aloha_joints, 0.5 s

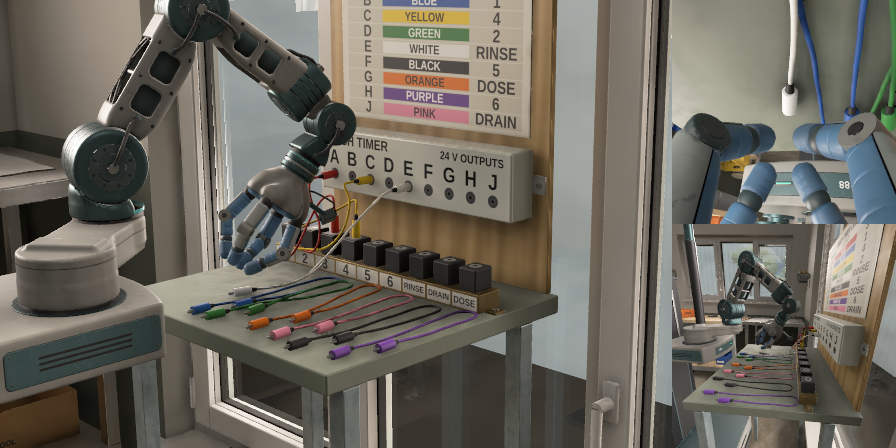R joints -39 58 26 112 -1 80 129, 384 40 64, -58 20 -79, -72 -58 38, 27, tips 0 -23 158, 23 0 158, 0 23 157, -22 0 157. Torso joints 577. Base. Camera -643 -1367 523, 64 73 -23, 75 -66 -2
[-0.685, 1.013, 0.451, 1.953, -0.015, 1.397, 2.255, 0.17, 0.000, -0.023, 0.158, 0.023, 0.000, 0.158, 0.000, 0.023, 0.157, -0.022, 0.000, 0.157, 0.577, 0.000, 0.000, 0.000]

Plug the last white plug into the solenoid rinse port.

[-0.695, 1.015, 0.498, 1.927, -0.009, 1.414, 2.359, 0.17, 0.000, -0.023, 0.157, 0.024, 0.000, 0.157, 0.000, 0.023, 0.157, -0.023, 0.000, 0.157, 0.577, 0.000, 0.000, 0.000]
